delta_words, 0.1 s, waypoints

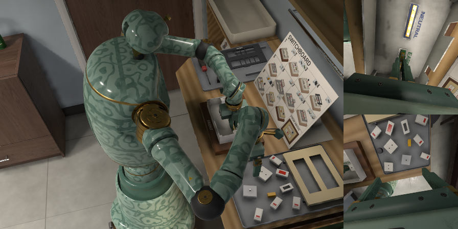R 153 1046 715, 0 100 0, 21 0 -98, 110. L 131 1185 990, 0 100 0, 99 0 17, 7. Base. Camera 1242, -8 74 67, 99 11 0

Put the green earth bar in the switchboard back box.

R down 1 L right 0 tipaway 0 open 17 B500500500
